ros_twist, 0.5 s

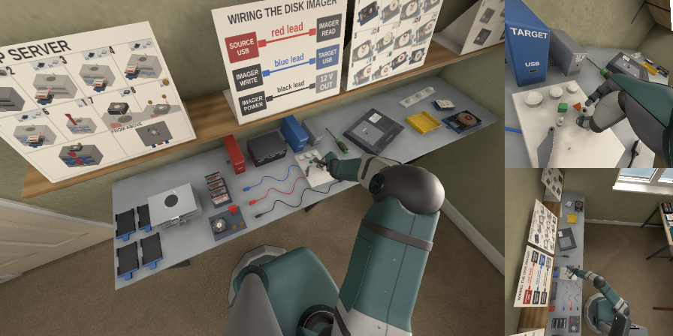R 460 505 30, -11 27 -96, 88 48 3, 15, tips 15 26 124, 15 68 125, 6 44 74. Base. Head 68 62. Camera -36 233 801, 18 43 -88, 93 -38 0

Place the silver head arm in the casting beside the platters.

twist: {linear: {x: 0.000, y: 0.000, z: 0.000}, angular: {x: 0.00, y: 0.00, z: 0.00}}
gripper: {position: 0.005}
thumb: {thumb_x: 0.000, thumb_y: 0.014, thumb_z: 0.000}
index: {index_x: 0.001, index_y: -0.015, index_z: 0.000}
middle: {middle_x: 0.000, middle_y: 0.000, middle_z: 0.000}
cmd_vel: {linear: {x: 0.000, y: 0.000}, angular: {z: 0.000}}
head: {pan: 0.00, tilt: 0.00}
